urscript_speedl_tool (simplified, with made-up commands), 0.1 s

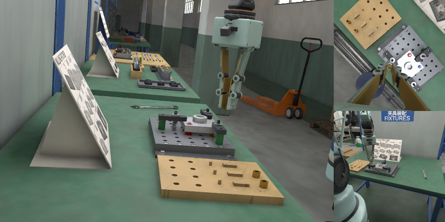R 204 206 1156, 0 100 -2, -72 1 69, 16. Camera 351, 2 22 98, 99 -10 0

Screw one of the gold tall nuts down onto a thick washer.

speedl(in_tool([-0.116, 0.146, 0.003, 0.01, -0.01, -0.72]), a=5)
rq_move(236)
